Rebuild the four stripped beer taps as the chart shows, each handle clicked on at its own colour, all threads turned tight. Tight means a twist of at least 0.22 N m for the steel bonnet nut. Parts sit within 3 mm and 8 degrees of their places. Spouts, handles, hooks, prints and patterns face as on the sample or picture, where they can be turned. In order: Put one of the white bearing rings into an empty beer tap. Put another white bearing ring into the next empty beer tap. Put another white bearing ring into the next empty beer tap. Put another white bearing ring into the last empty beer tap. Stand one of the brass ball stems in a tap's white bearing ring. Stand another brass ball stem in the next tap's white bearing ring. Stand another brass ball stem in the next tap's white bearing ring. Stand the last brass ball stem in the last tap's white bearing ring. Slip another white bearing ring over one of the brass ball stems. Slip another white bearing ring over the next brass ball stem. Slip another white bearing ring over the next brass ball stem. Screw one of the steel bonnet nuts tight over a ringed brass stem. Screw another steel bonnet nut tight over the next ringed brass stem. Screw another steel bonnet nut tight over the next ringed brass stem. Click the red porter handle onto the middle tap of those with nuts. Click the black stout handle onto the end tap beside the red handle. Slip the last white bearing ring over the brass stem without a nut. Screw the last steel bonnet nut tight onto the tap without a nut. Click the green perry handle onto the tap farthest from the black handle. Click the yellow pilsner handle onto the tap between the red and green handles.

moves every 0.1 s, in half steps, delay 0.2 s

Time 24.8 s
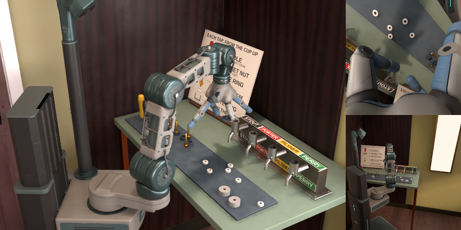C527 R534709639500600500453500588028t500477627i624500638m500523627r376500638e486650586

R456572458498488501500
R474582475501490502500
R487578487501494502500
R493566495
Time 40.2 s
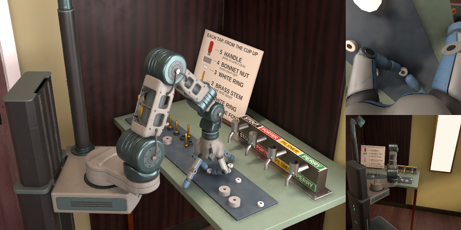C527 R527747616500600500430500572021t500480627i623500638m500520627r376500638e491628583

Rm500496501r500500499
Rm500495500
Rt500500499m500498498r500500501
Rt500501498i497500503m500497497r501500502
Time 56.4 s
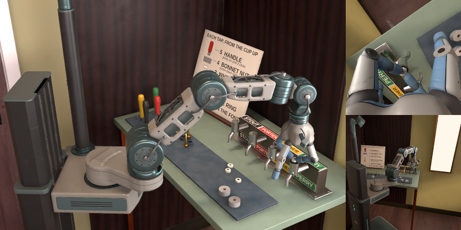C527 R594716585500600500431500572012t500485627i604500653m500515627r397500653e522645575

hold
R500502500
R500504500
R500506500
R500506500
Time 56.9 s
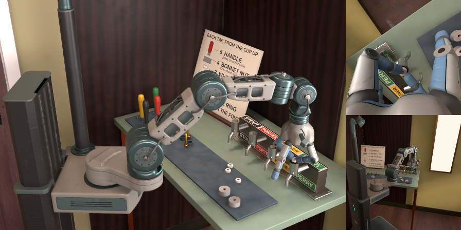C527 R594717585500600500431500572012t500485627i606500652m500515627r394500652e522645575

R500506500
R500506500
hold
hold
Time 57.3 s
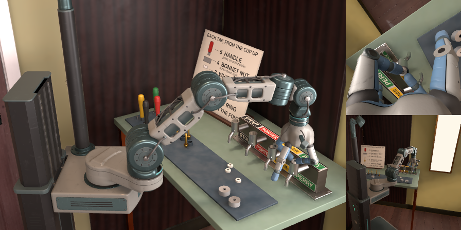C527 R594718585500600500431500572012t500485627i606500652m500515627r394500652e522645575

hold
Rt500501499m500499499
Rt500500501m500499500
Rt500498500m500502500
Rt500495500m500505500
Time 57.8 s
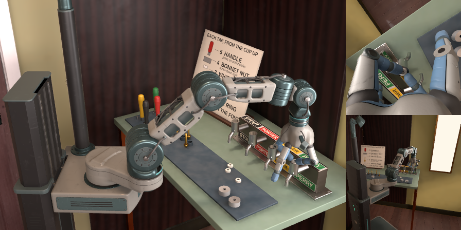C527 R594718585500600500431500572012t500485627i606500652m500515627r394500652e522645575

Rt500493500i505500497m500507500r495500497
Ri511500492r489500492
Rt500497500i513500491r486500490
Ri512500491r487500490
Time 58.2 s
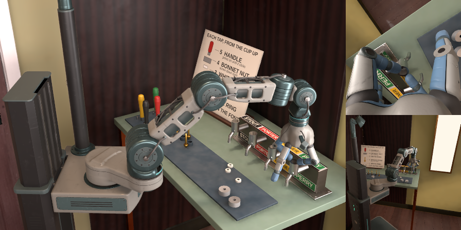C527 R594718585500600500431500572022t500479628i608500651m500520627r392500651e522645575

Ri509500493
R500498500r495500496
R500496500i503500497r497500497
R500490500i502500498
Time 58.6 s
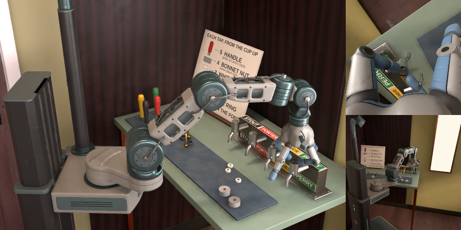C527 R594718585500600500431500572026t500478628i622500640m500522627r378500640e522645575

R500482500
R500470500
R500462500
R499458498
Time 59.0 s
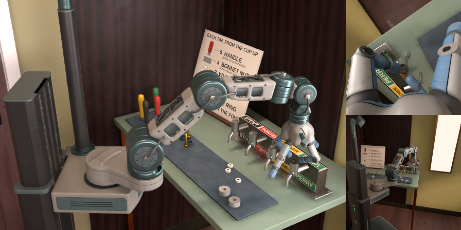C527 R594714585500600500431500572026t500478628i623500639m500522627r376500638e522644576

R499462498
R498472501
R501484502
R500492500
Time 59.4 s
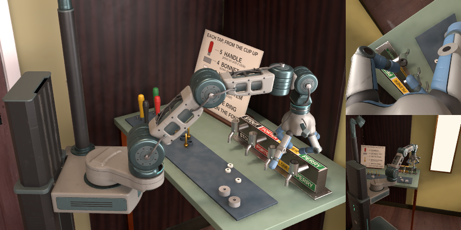C527 R594707585500600500431500572026t500478628i624500639m500522627r376500638e522643576

R500498500
hold
hold
Rt500498504i499500501m500503504r501500501
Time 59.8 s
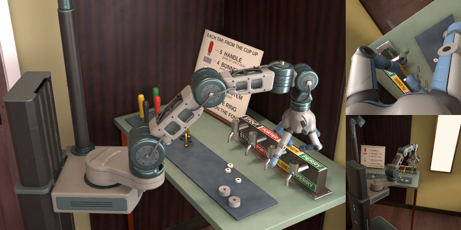C527 R594705585500600500431500572026t500478628i624500639m500522627r376500638e522643576

Rt500484519i492500506m500516519r508500507
Rt500462530i481500514m500542531r519500514
Rt500440526i474500517m500559527r527500517
Rt500446512i477500513m500553514r524500513
Rt500467501r516500508
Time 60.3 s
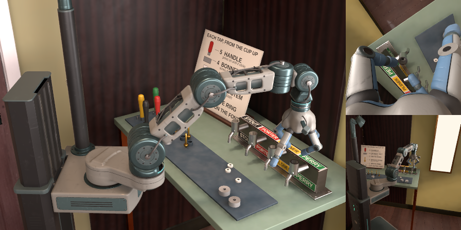C527 R594705585500600500431500572072t500454653i613500647m500544651r386500647e522643576

Rt500485497m500520497
Rm500510498
hold
R498496501t500511500i487500501m500489500r512500500
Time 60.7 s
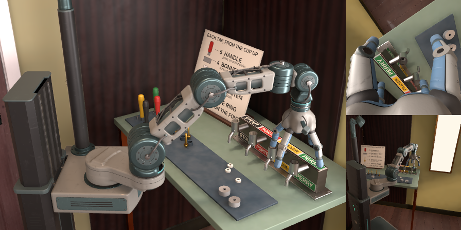C527 R594705585500600500431500572159t500410658i595500657m500587659r406500657e522643576

R498488501t500512500m500488500
R492482509500502500500t500511500i488500500m500489500r511500500
R481480521500504500500t500510499i490500499m500490499r510500499
R468482534500506500500t500511500i490500500m500489500r511500500
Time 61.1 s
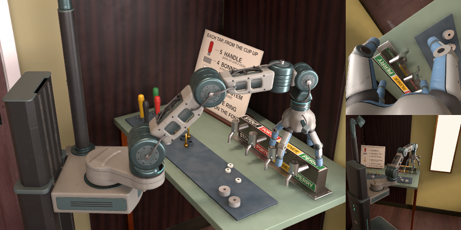C527 R593704585500600500431500572150t500416658i586500658m500585658r415500658e522643577

R458484544500506500500t500511500i489500500m500489500r511500500
R452488552500508500500t500512500i488500500m500489500r511500500
R447492556500510503500t500512500i489500500m500489500r511500500
R444494558500510503500t500511500i489500500m500489500r511500500
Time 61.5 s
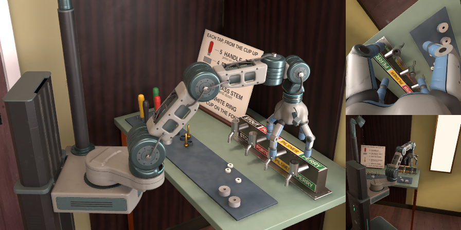C527 R587700592501600500434500575126t500428658i574500658m500573658r427500658e516638578

R445494560500510500500t500512500i489500500m500489500r511500500
R445496560500510500500t500512500i488500500m500489500r511500500
R445498560501510502500t500512500i488500500m500488500r511500500
R445498560501512502500t500512500i488500500m500488500r512500500
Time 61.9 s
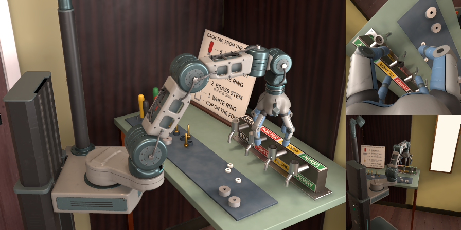C527 R575699605500600500440501580100t500442658i561500658m500561658r439500658e507632581

R446498557501512502500t500512500i488500500m500488500r512500500
R446500557500512500500t500513500i488500500m500487500r513500500
R445502560500512500500t500513500i487500500m500487500r513500500
R445502562501512502500t500513500i487500500m500487500r513500500
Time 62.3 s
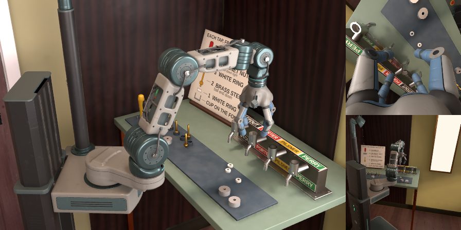C527 R563699617500600500447500585071t500457658i548500658m500547658r452500658e500629584

R445502560501512502500t500513500i487500500m500487500r513500500
R447504558501512502500t500508500i487500500m500487500r513500500
R445504560500512500500t500506500i487500500m500488500r513500500
R445504560500512500500t500505498i493500497m500493497r508500497
